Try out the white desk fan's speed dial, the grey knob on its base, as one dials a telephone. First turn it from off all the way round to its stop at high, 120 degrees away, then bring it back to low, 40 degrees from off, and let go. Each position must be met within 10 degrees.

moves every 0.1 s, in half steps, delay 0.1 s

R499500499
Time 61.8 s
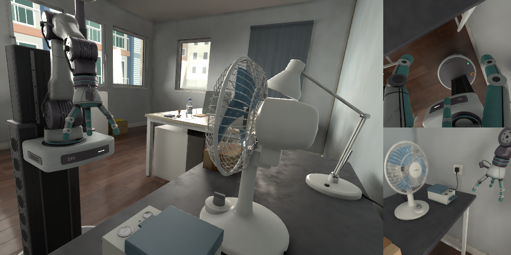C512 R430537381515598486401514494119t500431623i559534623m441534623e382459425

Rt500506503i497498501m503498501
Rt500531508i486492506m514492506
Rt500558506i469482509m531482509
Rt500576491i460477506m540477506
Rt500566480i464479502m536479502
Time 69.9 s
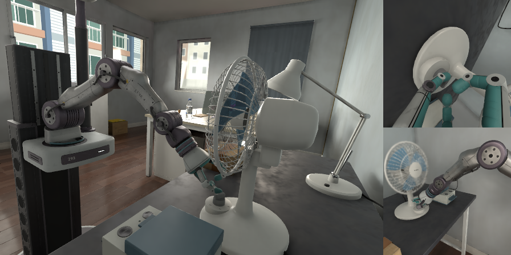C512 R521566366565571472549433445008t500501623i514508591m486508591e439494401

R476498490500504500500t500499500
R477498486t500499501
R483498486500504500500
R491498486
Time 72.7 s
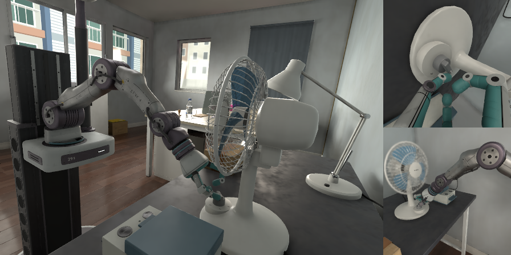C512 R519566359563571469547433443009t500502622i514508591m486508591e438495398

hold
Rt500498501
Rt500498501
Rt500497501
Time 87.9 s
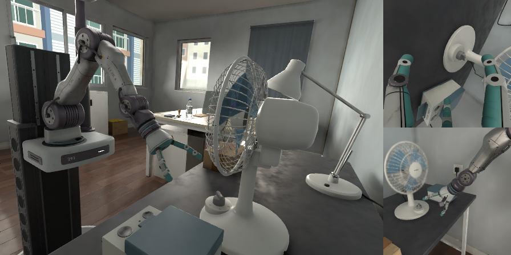C512 R493557374564571470548433443119t500431624i560535623m440535623e422474407

hold
hold
hold
hold
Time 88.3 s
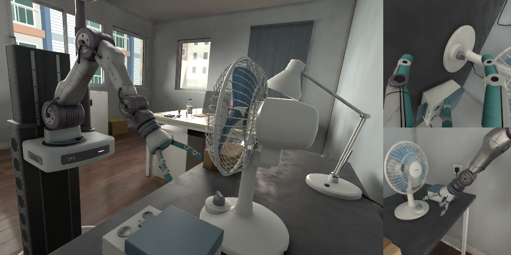C512 R493557374564571470548433443119t500431624i560535623m440535623e422474407

hold
hold
hold
hold
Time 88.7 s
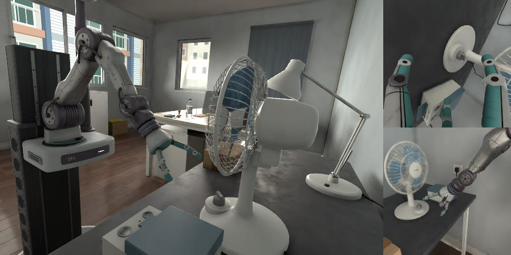C512 R493557374564571470548433443119t500431624i560535623m440535623e422474407

hold
hold
hold
hold
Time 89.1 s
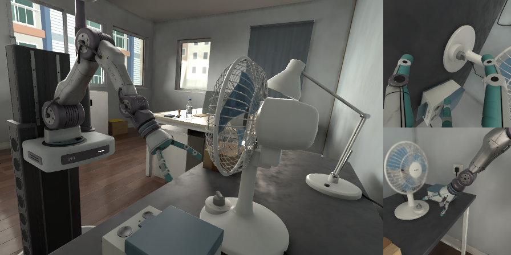C512 R493557374564571470548433443119t500431624i560535623m440535623e422474407

hold
hold
hold
hold
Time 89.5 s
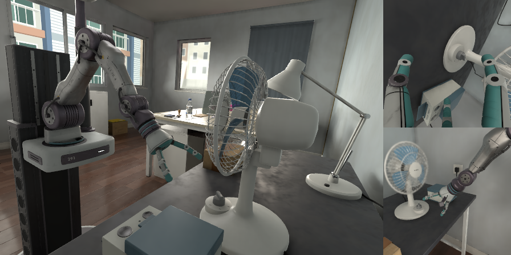C512 R493557374564571470548433443119t500431624i560535623m440535623e422474407

hold
hold
hold
hold
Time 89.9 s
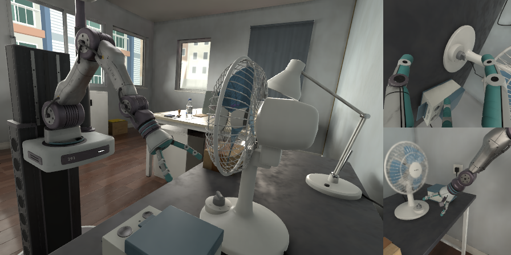C512 R493557374564571470548433443119t500431624i560535623m440535623e422474407

done
